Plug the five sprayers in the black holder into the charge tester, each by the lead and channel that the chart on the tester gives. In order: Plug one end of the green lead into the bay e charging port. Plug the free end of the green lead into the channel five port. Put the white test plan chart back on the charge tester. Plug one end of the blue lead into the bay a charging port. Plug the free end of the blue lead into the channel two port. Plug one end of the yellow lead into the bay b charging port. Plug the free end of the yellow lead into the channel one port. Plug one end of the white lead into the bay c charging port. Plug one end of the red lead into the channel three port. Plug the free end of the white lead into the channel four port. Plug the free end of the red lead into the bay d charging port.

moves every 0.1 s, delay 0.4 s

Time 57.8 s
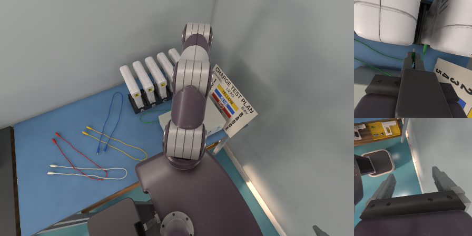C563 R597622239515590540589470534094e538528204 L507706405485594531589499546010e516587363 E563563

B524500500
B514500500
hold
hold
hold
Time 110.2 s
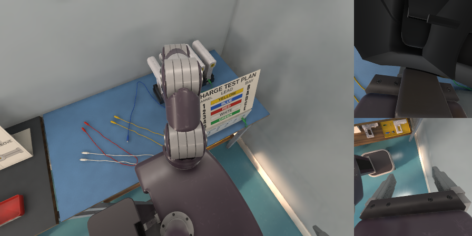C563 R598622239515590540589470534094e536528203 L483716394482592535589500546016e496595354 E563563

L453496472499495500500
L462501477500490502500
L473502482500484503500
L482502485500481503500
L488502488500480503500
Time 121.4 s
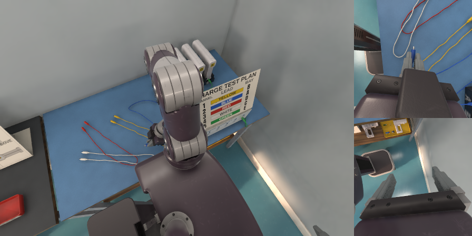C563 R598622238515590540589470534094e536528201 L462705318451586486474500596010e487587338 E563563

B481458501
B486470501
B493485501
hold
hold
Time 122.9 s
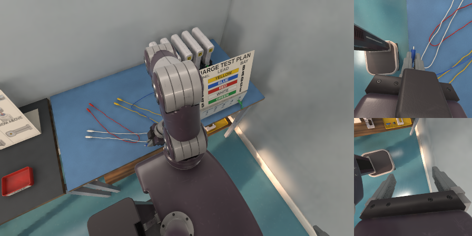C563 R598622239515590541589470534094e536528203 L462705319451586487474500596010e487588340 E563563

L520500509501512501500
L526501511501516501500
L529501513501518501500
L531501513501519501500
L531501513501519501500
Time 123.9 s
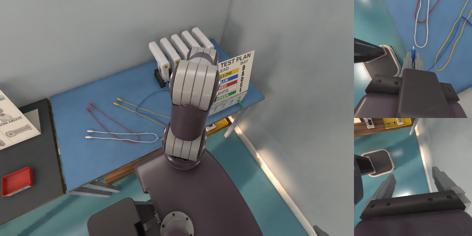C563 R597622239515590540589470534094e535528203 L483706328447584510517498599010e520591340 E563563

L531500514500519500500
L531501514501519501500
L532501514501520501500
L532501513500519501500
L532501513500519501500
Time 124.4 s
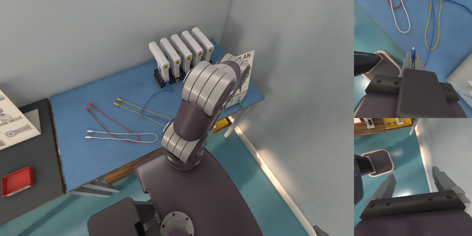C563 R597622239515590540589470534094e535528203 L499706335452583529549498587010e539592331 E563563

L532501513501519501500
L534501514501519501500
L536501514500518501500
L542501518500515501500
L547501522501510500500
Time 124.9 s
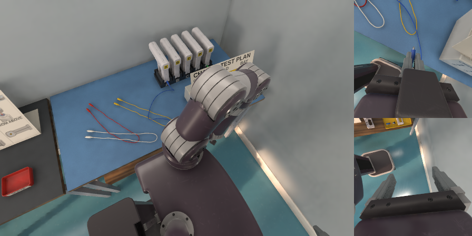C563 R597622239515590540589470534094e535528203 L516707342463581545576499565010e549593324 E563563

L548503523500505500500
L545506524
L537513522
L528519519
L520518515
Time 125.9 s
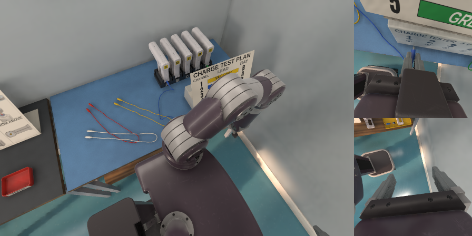C563 R597622239515590540589470534094e535528203 L553716362472580553589501546010e562601326 E563563

hold
hold
hold
L498499500
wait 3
L504502504
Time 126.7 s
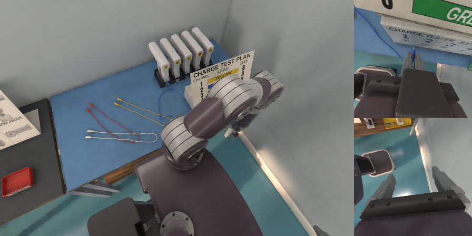C563 R597622239515590540589470534094e535528203 L553717363473580553589500545010e562602326 E563563

L509504509
L511506511
L512506512
L508505511
L504502509
L501500506
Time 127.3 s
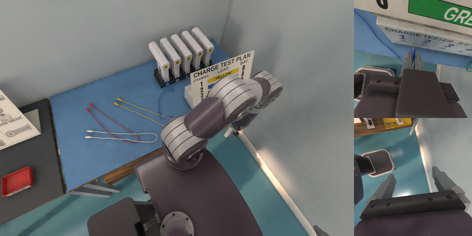C563 R597622239515590541589470534094e535528203 L555718365473580553589500546010e563604328 E563563

L499499504
L497499504
L497499504
hold
hold
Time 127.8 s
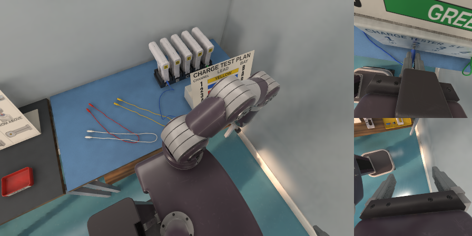C563 R597622239515590540589470534094e535528203 L558720370473580553589500545010e562606330 E563563

L498500502
hold
L498499502
L498499503
L497499504
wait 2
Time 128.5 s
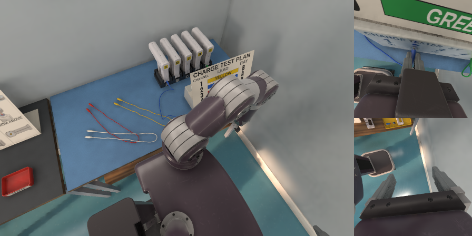C563 R597622239515590541589470534094e535528203 L558720371473581553589500545010e562606331 E563563

hold
hold
L498499503
L497499504
L497499505
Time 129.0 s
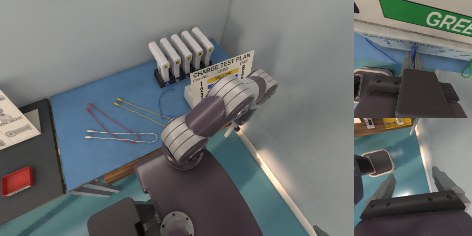C563 R597622239515590541589470534094e535528203 L557720372473581553589500545010e561606332 E563563

L497500505
hold
L497500505
hold
hold
L498499503
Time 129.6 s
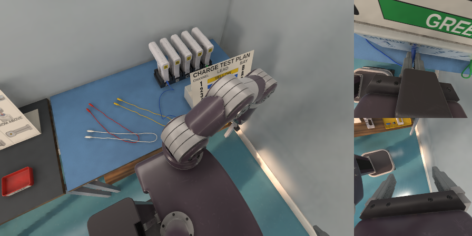C563 R597622239515590541589470534094e535528204 L557720373473581552589500545010e561606333 E563563

L499499501
L499499499
L500499498
hold
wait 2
L499499498500500500515
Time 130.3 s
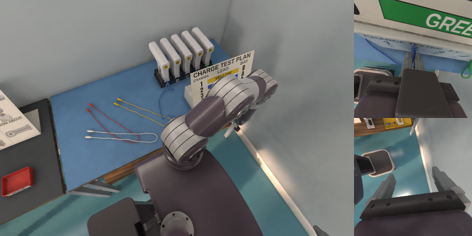C563 R597622239515590540589470534094e535528203 L558720372473580553589500545010e562606331 E563563

L499499498500500500512
L500499499
hold
hold
hold
hold
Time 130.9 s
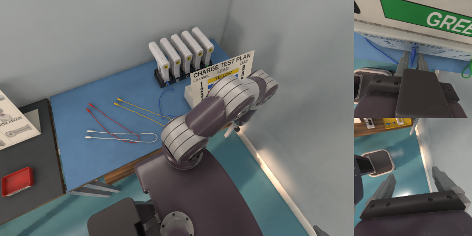C563 R597622239515590540589470534094e535528203 L558720372473580553589500545025e562606331 E563563

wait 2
L500492497
L501484493
L498479487
L491477481
L480478474
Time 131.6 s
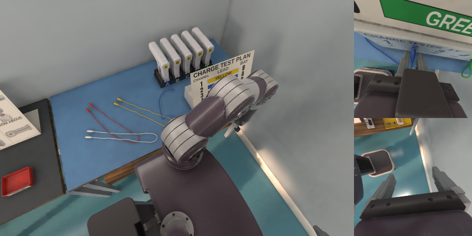C563 R597622239515590540589470534094e535528203 L558719371473580553589500545022e562605331 E563563

L469481470
L460489471
L455495475
L455499477e483500494
L459500480
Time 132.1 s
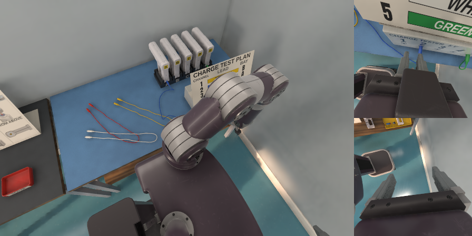C563 R597622239515590540589470534094e535528203 L551708360473580553589500545022e560593325 E563563

L468499484
L478499489
L489500495
L496500498500500500500
hold
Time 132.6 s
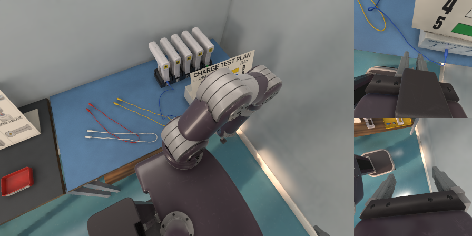C563 R597622239515590540589470534094e535528203 L530707349473580553589500545022e553592322 E563563

hold
hold
B494506500
B484517500
B474528500
B466536500
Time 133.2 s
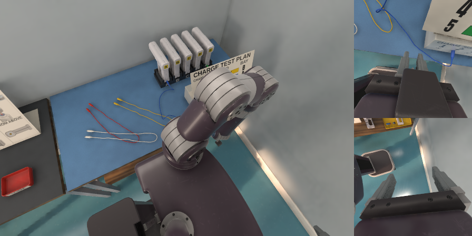C563 R597622239515590540589470534094e535528203 L528707348473580553589500545022e552592322 E563563

B462541500
B462542500
B466537500
B473529500
B482518500
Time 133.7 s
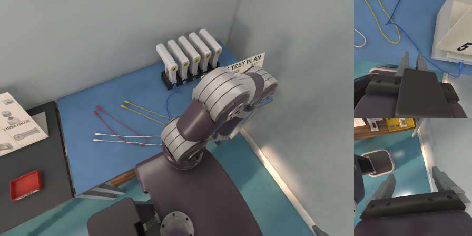C563 R597622239515590541589470534094e534528203 L527707348473580553589500545022e552592322 E563563

hold
hold
hold
hold
hold
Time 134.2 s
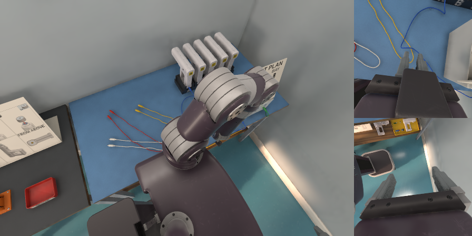C563 R598621238515590540589470534094e538528202 L529707347474581553589500545022e555592321 E563563

hold
hold
hold
hold
hold
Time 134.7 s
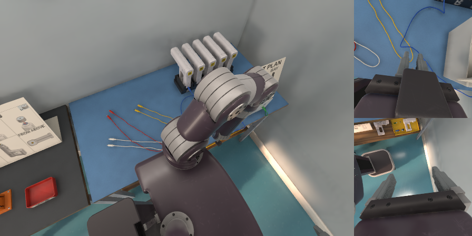C563 R597622239515590540589470534094e535528203 L528707348473580553589500545022e552592322 E563563

L491500503500498500500
L481501508499496499500
L470503514498494498500
L462504517498493498500
L456504519498491498500
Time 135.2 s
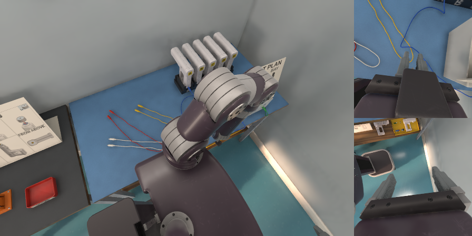C563 R597622239515590541589470534094e535528203 L526707348472580553589500546022e551593323 E563563

L454504520498490498504
L454504521498490498500
L453505521498490498500
L453505522498490498500
L453504522498490498500
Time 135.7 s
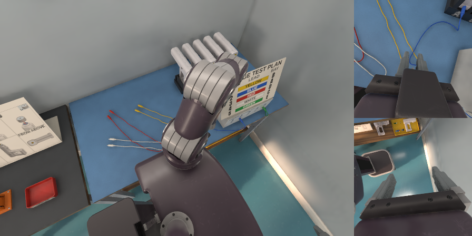C563 R597622239515590541589470534094e535528203 L507709358469583545581499558026e530593340 E563563

L454503522498490498500
L454504521498490498503
L454504522498490498500
L453504522498490498500
L454504522498490498496
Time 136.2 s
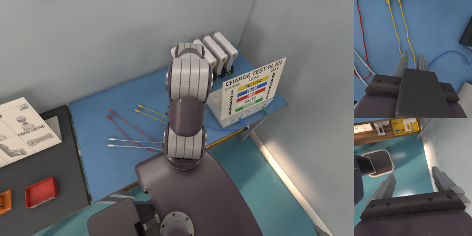C563 R597622239515590541589470534094e535528203 L482712369465587536570498571026e503593349 E563563

L454504522498490499500
L457503521498490499500
L461503519498491498500
L470502515498493499500
L480501510499496500500
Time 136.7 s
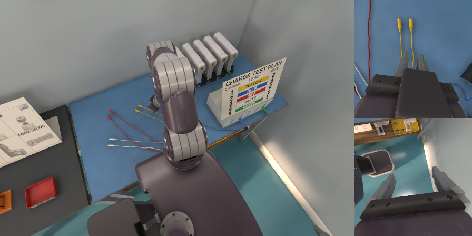C563 R598622239515590541589470534094e536528203 L454715382463589525555499584025e483596353 E563563

L491499505500498500500
hold
hold
hold
hold
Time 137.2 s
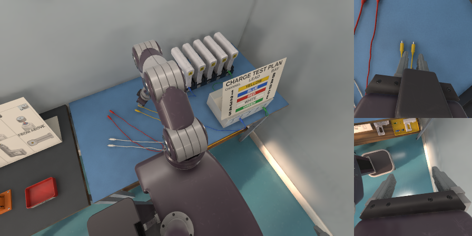C563 R598622239515590541589470534094e536528203 L443716388463591520547500588025e474598356 E563563

hold
hold
L502499499
hold
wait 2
L497508501500498500500
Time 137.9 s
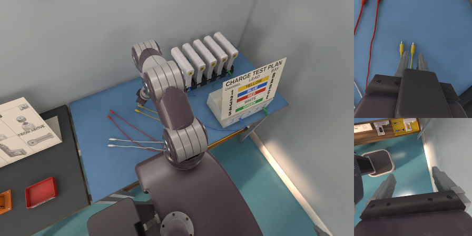C563 R598622239515590540589470534094e536528203 L443716388463591520547500588025e474598356 E563563

L494517503500496500500
L492523504500495500500
L492523504500496500500
L495520502
L498515501501499501500
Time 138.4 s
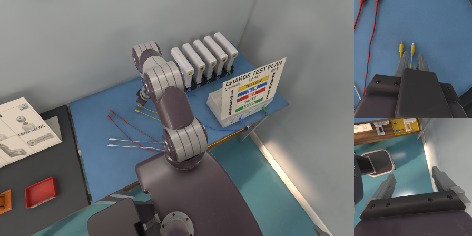C563 R598622239515590541589470534094e536528203 L442720389462591519545500589025e473602357 E563563

L499509500
L500505499
L500503499500500500500
hold
hold
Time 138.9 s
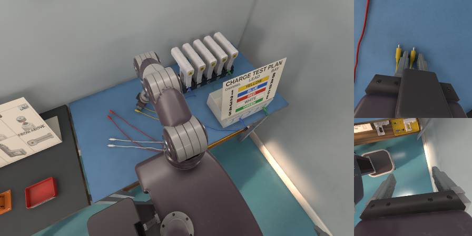C563 R598622239515590541589470534094e536528203 L439730390461590517541500591025e472612358 E563563

L501501499
L502499498500500500494
hold
hold
hold
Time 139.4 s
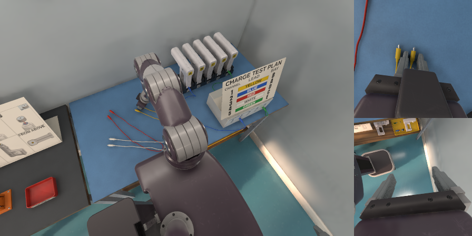C563 R597622239515590541589470534094e536528203 L439730390461591518541500591025e472612358 E563563

L501499499500500500481
hold
hold
hold
hold
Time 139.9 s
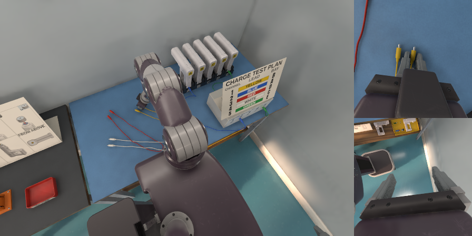C563 R598622239515590540589470534094e536528203 L439730390461591518541500591010e472612358 E563563

hold
L502489499
L505478498
L508469498
L514466498499503500500
L528470501498509499500
L541477505498514498500
L549484507498517498500
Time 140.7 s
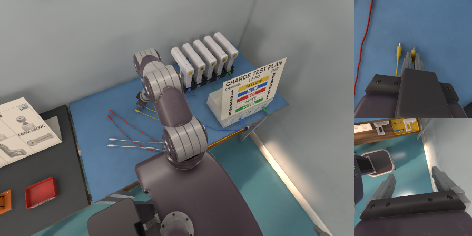C563 R598622239515590540589470534094e536528203 L441722389461590518541499591010e474604358 E563563

L552488508498519498500
L553490509498520498500
L553490510498520498500
L553490509498520497500
L554490509498519497500
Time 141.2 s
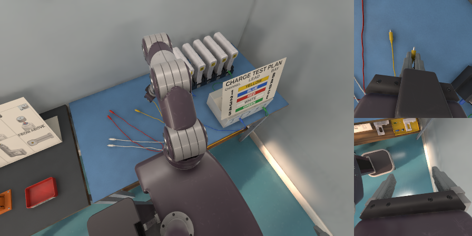C563 R598622239515590540589470534094e535528203 L461711392468592524562501578010e486592359 E563563

L555491512499517497500
L556493516500514497500
L555495520501509496500
L554498523501505495500
L553500524502502495500
